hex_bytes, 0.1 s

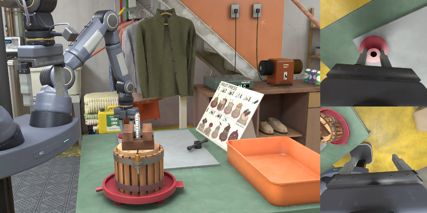R -276 160 860, 0 100 0, -34 0 -94, 110. L -168 501 1703, -1 100 1, 95 1 -30, 37. Base. Camera 1314, 0 22 98, 100 2 0

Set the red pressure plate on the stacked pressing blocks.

8008008008008008000008007F97FF800800800C2F800800800
